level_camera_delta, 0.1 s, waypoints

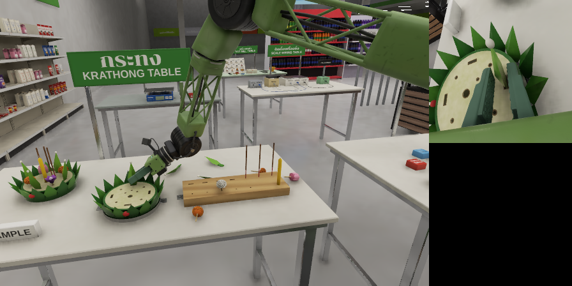R -310 435 770, -83 51 -24, -15 21 97, 20. Base. Camera 490, -1 36 93, 100 3 0

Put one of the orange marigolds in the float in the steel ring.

R515477507500500500500 B500500500
